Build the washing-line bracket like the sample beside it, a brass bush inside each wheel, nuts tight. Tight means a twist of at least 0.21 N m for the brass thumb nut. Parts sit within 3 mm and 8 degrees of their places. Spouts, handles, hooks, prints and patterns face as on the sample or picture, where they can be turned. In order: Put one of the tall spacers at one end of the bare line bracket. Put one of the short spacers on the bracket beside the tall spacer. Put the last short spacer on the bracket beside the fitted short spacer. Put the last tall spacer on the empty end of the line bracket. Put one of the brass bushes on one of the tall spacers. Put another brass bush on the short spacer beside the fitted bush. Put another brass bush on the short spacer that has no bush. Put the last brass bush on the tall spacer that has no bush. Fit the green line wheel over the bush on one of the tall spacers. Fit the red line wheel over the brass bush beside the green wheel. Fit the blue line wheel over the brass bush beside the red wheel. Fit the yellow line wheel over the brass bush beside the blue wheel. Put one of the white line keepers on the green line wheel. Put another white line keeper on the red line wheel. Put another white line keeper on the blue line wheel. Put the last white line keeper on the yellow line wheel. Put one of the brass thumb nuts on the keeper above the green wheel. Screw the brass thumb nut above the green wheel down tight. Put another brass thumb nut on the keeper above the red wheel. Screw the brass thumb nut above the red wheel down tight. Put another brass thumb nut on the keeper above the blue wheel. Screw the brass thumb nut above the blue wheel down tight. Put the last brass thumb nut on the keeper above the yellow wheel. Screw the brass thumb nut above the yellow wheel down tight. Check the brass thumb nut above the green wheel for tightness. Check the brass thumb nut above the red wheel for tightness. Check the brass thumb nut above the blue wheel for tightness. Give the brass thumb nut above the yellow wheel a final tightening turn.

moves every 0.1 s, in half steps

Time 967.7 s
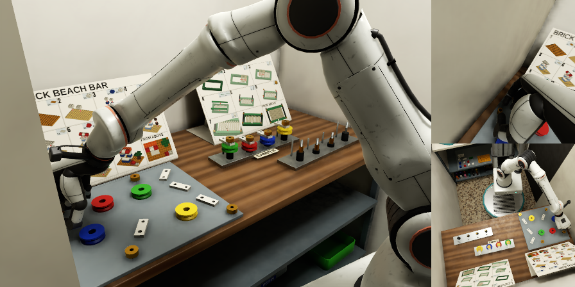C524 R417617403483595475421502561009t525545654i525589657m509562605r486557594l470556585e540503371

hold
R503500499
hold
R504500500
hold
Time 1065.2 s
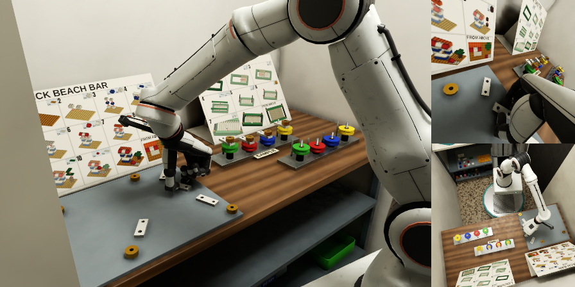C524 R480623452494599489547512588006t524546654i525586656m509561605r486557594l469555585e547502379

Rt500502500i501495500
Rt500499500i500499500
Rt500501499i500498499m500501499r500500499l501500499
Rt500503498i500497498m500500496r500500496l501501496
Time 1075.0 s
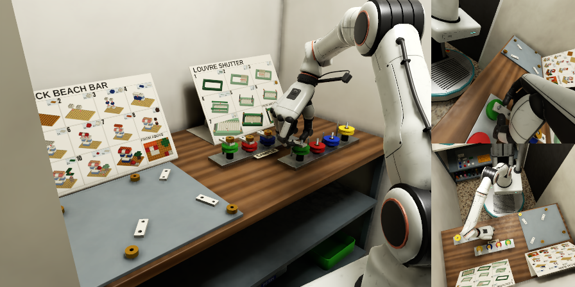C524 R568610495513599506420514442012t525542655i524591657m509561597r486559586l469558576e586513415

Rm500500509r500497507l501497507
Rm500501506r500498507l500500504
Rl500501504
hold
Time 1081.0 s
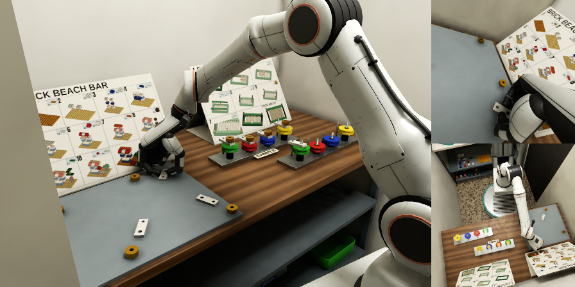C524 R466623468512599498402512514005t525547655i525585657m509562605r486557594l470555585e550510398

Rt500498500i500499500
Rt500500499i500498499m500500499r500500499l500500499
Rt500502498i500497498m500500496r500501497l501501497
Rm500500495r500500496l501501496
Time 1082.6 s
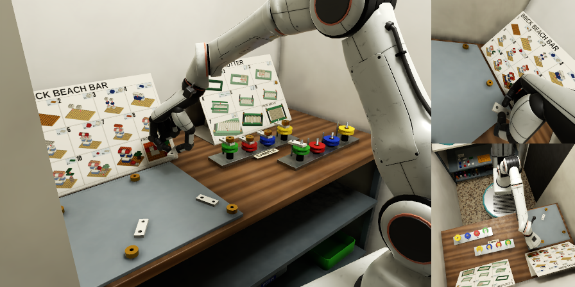C524 R475604471511599496407512536006t525547655i525584657m509563589r486560581l469559573e558501390

R557470518500536500500
R559478519500534500500
R563482521501536498500
R561486520501534498500
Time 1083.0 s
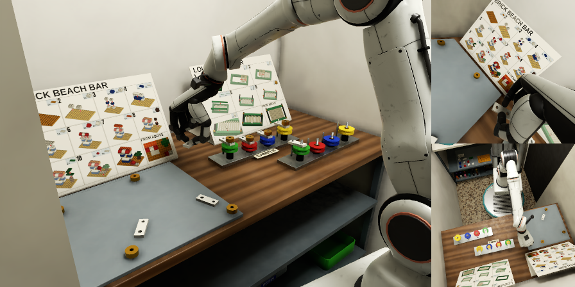C524 R488600476509599493420511559006t525547655i525584657m509564589r485561579l468559572e565497385

R562490518501534498500
R564494519501536498500
R564496519501536498500
R563496521501536498500
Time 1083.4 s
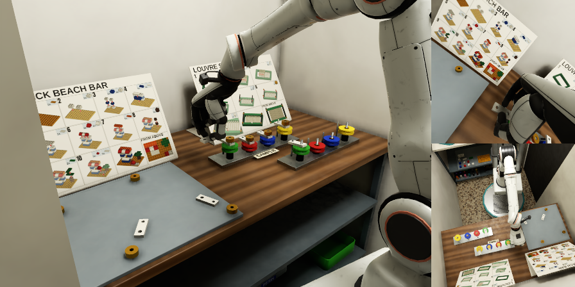C524 R502599480506599490440511579006t525547655i525584657m509564589r485561579l468559572e570494380

R564498519501536498500
R564498519501534498500
R564500519499534497500
R563498521499534497500
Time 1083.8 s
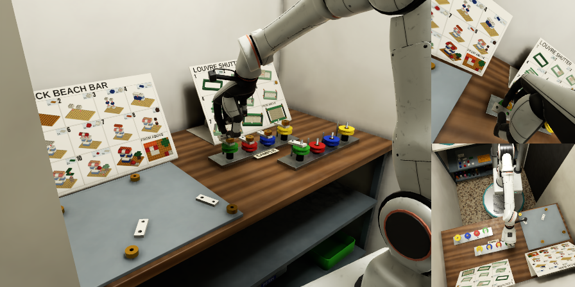C524 R515599484503599488463512592006t525547655i525584657m509564589r485561579l468559572e574493378

R564498519501536498500
R564500519501536498500
R564500519501536498500
R564500519501536498500
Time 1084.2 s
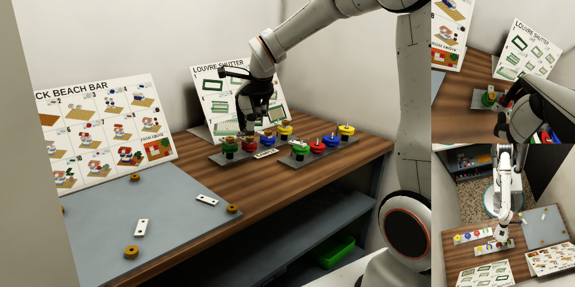C524 R528599489500599488490512599006t525547655i525584657m509564589r485561579l468559572e576492377

R564498519499534497500
R564498519500536496500
R564498519502536496500
R562500518501534498500
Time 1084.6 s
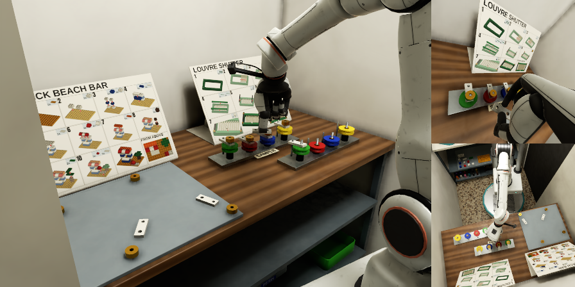C524 R542599493497599488517512598006t525547655i525584657m509564589r485561579l468559572e577492377

R564500519499536497500
R564500519499536497500
R564500519501536498500
R564500519501536498500
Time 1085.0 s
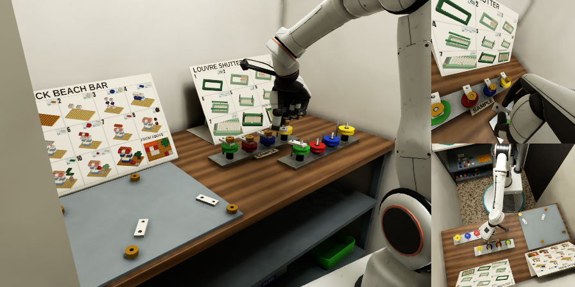C524 R556599498494599490543512589006t525547655i525584657m509564589r485561579l468559572e578493380

R564500519499536497500
R562498518499536497500
R562500518499534497500
R562500518501534498500
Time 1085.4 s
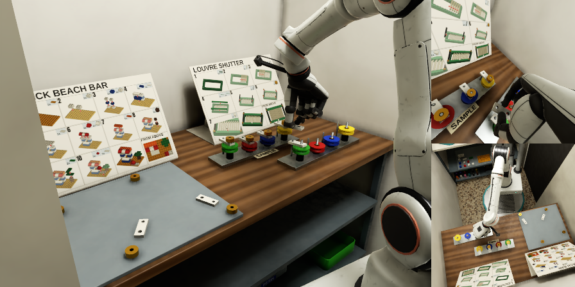C524 R569599502491599491566513574006t525547655i525584657m509564589r485561579l468559572e579494384

R564502519501536498500
R562504518499534497500
R560516517499526497500
R556530516501514498500
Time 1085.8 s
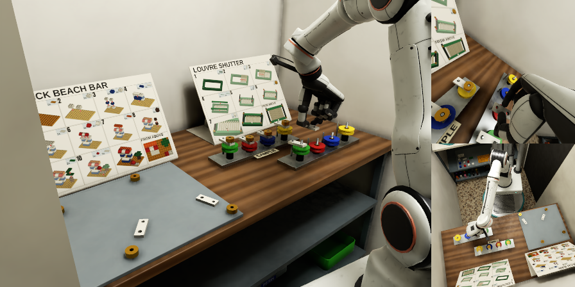C524 R583601506490599493581512558006t525547655i525584657m509564589r485561579l468559572e580497391

R537536510500506500500
R516532503
R503520499
R501504498
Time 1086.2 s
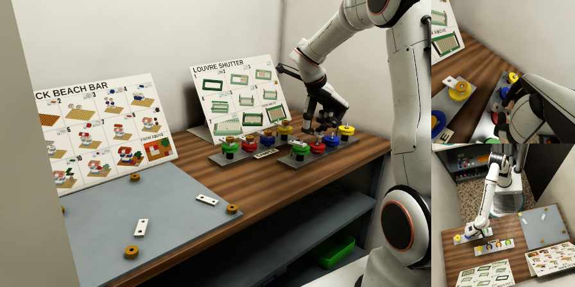C524 R586607507490599493581513557006t525547655i525584657m509564589r485561579l468559572e581499394

hold
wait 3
R499498497
R497498497
hold
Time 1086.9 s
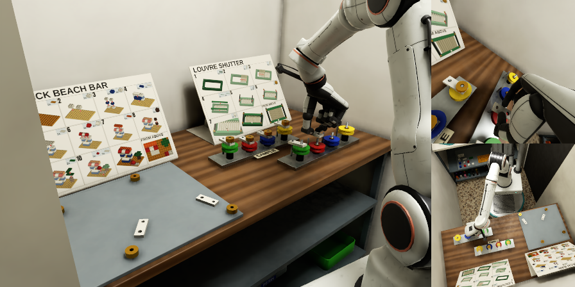C524 R586607507490599493581512557006t525547655i525584657m509564589r485561579l468559572e581498394

hold
hold
R501500498
R501504498503498503500
R501508498503496503500
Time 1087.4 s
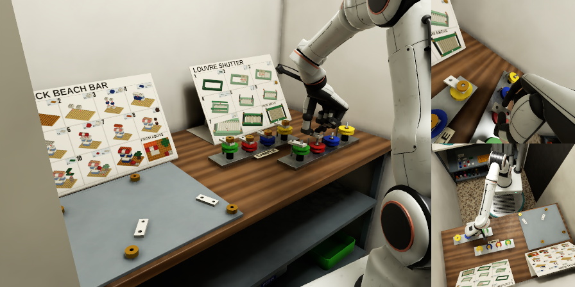C524 R586608507489599494581513558006t525547655i525584657m509564589r485561579l468559572e581498394

R501506498
R501504498
R501502498
R501504498
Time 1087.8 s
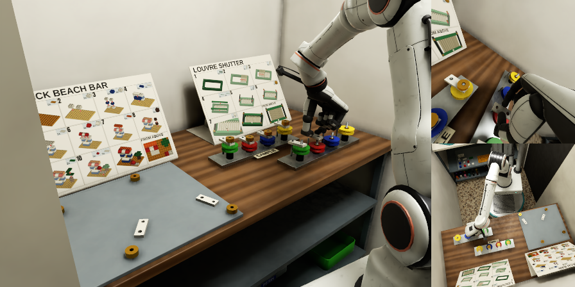C524 R586609507488599494580513558006t525547655i525584657m509564589r485561579l468559572e581498394

R501504498t500506498i501493497
R501506498
R501506498
R501508498
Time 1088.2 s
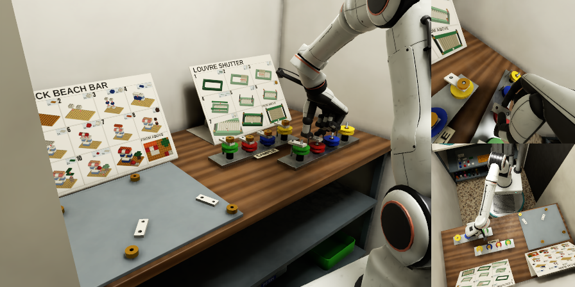C524 R586611507489599494580513558006t524546655i525584657m509564589r485561579l468559572e581499395

R501510498
R501510498
R501508498
R501508498
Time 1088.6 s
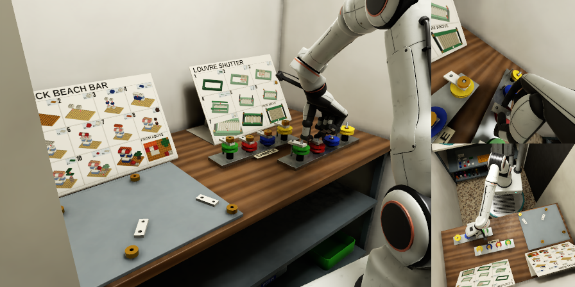C524 R586613507489599494580513558006t524546655i525584657m509564589r485561579l468559572e581499396

R501508498
R499504497
R499500497
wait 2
Rt500504499i500497499
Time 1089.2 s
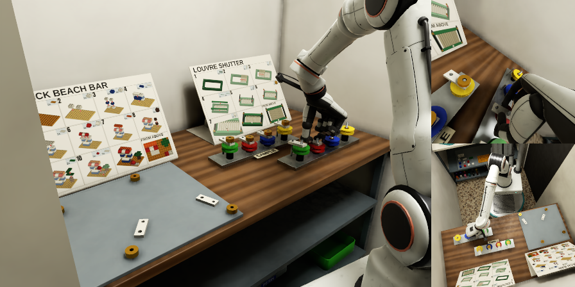C524 R586615507489599494580513558006t524546655i525584657m509564589r485561579l468559572e581500396

Rt500499500i500499500
Ri500501500
Rt500498500i500502500
Rt500497500i500503500
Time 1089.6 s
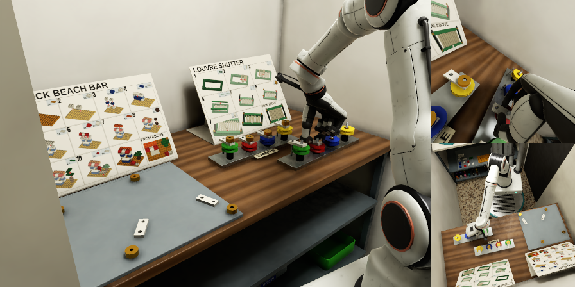C524 R586615507489599494580513558008t524545655i525585657m509564589r485561579l468559572e581499396

Rt500496500i499503500
Ri499505500m500498506r500498505l501498504
Rm500497510
Rm500498512r500498510l501497508
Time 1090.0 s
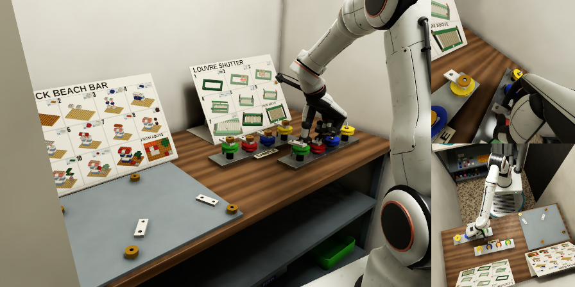C524 R586615507489599494580513558013t524542655i524590657m509561597r486559584l469557576e581499396

Rt500500499m500500509r500498507l500499505
Rm500501506r500500505l501500504
Rt500501500r500500503l501500502
Rm499500502r500500503l501500502
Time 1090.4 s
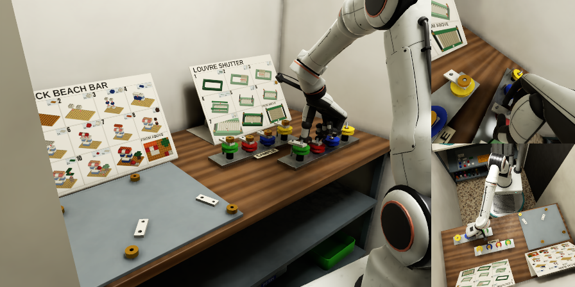C524 R586615507489599494580513558013t524542655i524591657m509562604r486558591l469556582e581499396

Rl500500502
Rr500499502l501500502
R501488498m500500501
R501472498l501499501
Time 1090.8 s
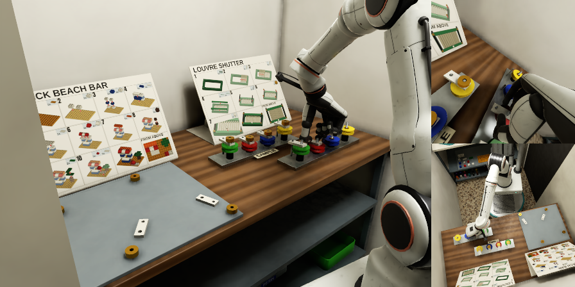C524 R586613507488599494580513558012t524542655i524591657m509561605r486557594l470556584e581499396

R499452497500498500500t500499500i500501500
R494436493500492500500l500500501
R488438488500484500500
R480456481500472500500i500500499
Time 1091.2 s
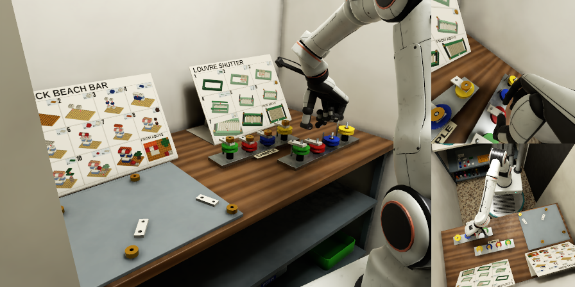C524 R584601506489599493575513565014t524541655i525592657m509561606r486557594l470556585e582496390

R474478476500466500500
R468488473500464500500
R468494473500464500500
R469496471500464500500
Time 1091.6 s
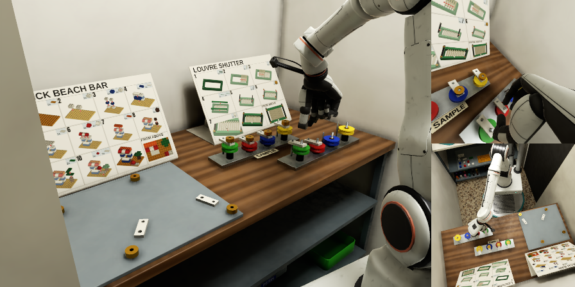C524 R577599500492599490554512584014t524541655i525592656m509562606r486557594l470556585e582493381

R469498471499466502500
R467498471499466502500
R467498471500464500500
R467498471500464500500
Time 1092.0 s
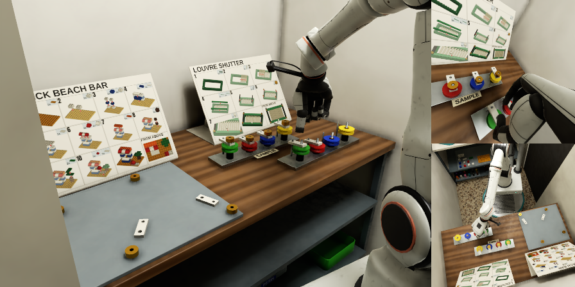C524 R570599494496599489529512595014t524541655i525592656m509562606r486557594l470556585e583491375

R467498471499464502500
R469498471499466502500
R469498471499466502500
R466500472499464502500
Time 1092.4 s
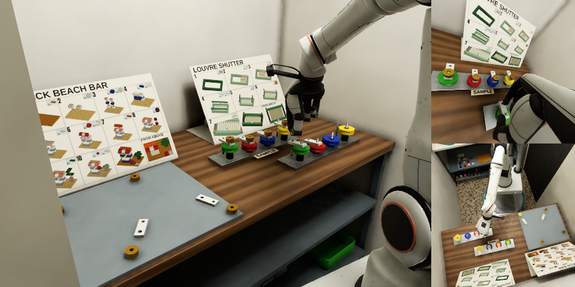C524 R562599488499599488502512599014t524541655i525592656m509562606r486557594l470556585e584490370

R467500471499464502500
R467498471499464502500
R467498471499466502500
R467500471499466502500
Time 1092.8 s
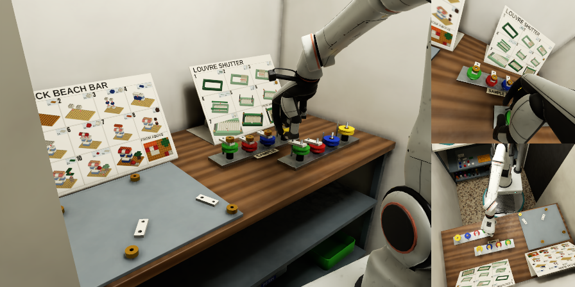C524 R555599481503599488475512596014t524541655i525592656m509562606r486557594l470556585e584489366

R469500471499464502500
R467500471499464502500
R467498471499466502500
R467498471497464501500
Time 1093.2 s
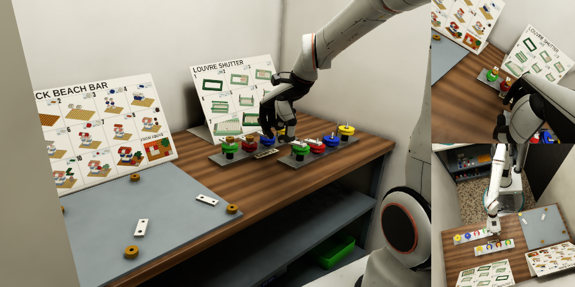C524 R548599475506599490450512586014t524541655i525592656m509562606r486557594l470556585e584489364

R467500471497464501500
R466500472499464502500
R467500471498466504500
R467500471497466503500
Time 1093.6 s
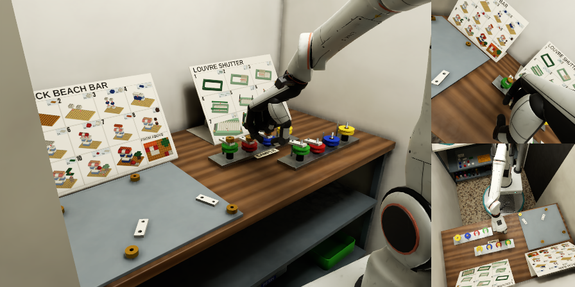C524 R541599469509599492428512569014t524541655i525592656m509562606r486557594l470556585e584489364

R467500471497464501500
R467498471497464501500
R467498471499464502500
R467500471499464502500
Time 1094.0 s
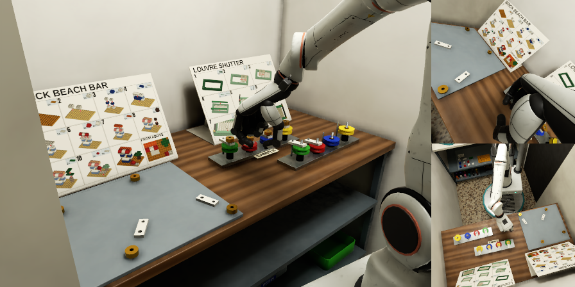C524 R533599463511599495412512546014t524541655i525592656m509562606r486557594l470556585e583489365

R468500469497464501500
R468500469497464501500
R467500471497464501500
R467500471497466501500
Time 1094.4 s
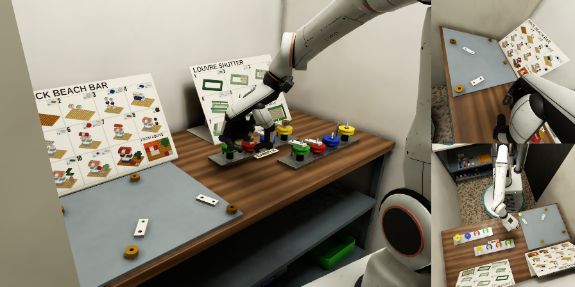C524 R526599457512599497403512520014t524541655i525592656m509562606r486557594l470556585e582489367

R467502471499466502500
R469502471499464502500
R469502471498464499500
R469504471498464499500
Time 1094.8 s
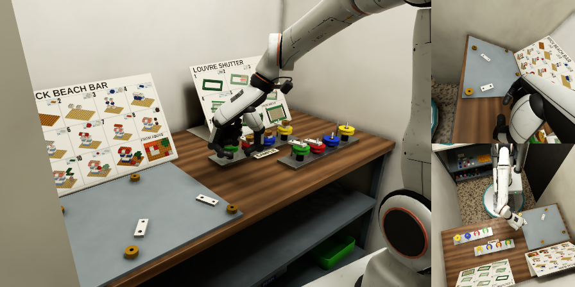C524 R519599451513599501401513493014t524541655i525592656m509562606r486557594l470556585e580490370

R470506469497464501500
R470506469499466502500
R469508471499466502500
R471508472498466499500
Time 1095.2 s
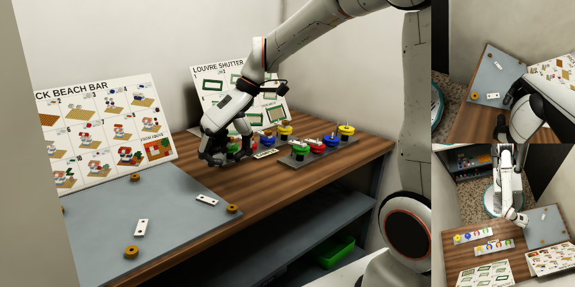C524 R512601445512599504407512466014t524541655i525592656m509562606r486557594l470556585e577491373

R472512473498466499500
R472514473499464502500
R472516473499464502500
R472518475498466499500
